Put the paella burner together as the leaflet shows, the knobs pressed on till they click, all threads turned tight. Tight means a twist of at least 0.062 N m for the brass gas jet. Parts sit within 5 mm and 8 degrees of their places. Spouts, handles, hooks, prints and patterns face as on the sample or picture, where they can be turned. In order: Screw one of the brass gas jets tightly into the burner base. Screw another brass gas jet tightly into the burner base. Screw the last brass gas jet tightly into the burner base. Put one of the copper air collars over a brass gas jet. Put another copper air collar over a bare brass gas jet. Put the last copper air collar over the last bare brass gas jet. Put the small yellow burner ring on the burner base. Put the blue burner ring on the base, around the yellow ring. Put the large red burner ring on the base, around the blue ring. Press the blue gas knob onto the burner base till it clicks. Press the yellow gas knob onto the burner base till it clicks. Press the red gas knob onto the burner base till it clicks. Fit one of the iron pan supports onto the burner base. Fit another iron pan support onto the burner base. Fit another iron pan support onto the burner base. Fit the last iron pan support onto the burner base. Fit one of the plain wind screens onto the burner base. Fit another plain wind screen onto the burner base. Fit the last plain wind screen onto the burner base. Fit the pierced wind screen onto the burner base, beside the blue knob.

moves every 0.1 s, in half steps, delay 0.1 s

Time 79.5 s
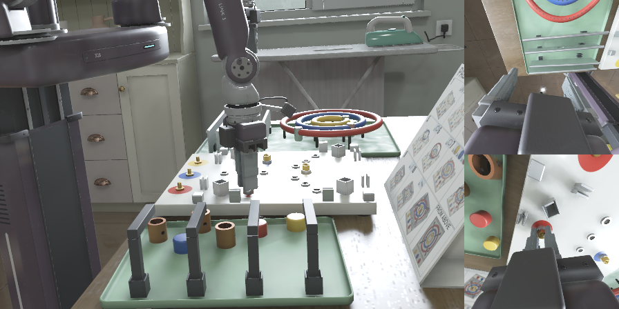C516 R495583483499600500464500593015e474459480 L502534623499600499458499409094e471423591

hold
R497502499500500500510
hold
hold
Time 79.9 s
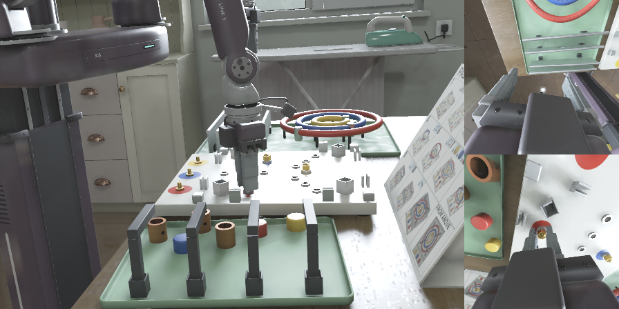C516 R494584483499600500464500593025e474460480 L502534623499600499458499409094e471423591

R498498501502500499500
R498498501502494499500
R497498499500464500500
R497498499500430500500
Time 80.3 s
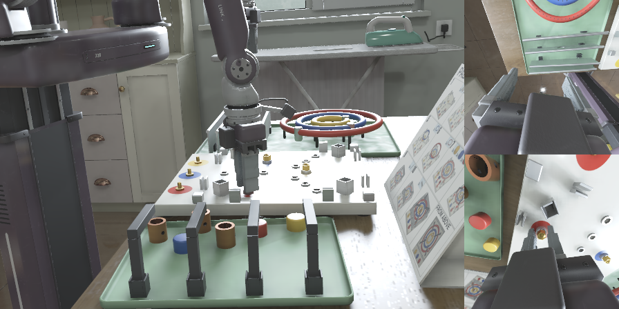C516 R494584483499600501454499589025e474460480 L502534623499600499458499409094e471423591

R499498498500406500500
R499498498500394500500
R497498499500392500500
R497498499502392499500
